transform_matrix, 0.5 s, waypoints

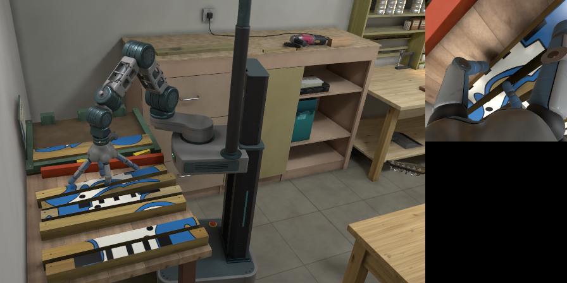R 449 225 876, 0 0 -100, -32 95 0, 48, tips 0 -33 158, 124 0 138, 0 34 158, -124 0 138. Base. Camera 286 1529 1770, -17 -86 -49, -99 16 6
matrix: -0.948 -0.318 -0.004 0.449 -0.318 0.948 -0.004 0.225 0.005 -0.002 -1.000 0.876; gripper: 0.048; thumb: 0.000 -0.033 0.158; index: 0.124 0.000 0.138; middle: 0.000 0.034 0.158; ring: -0.124 0.000 0.138
base: 0.000 0.000 0.000

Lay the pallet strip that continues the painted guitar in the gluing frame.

matrix: -0.948 -0.318 0.003 0.450 -0.318 0.948 0.002 0.226 -0.004 0.001 -1.000 0.862; gripper: 0.027; thumb: 0.000 -0.026 0.157; middle: 0.000 0.027 0.156
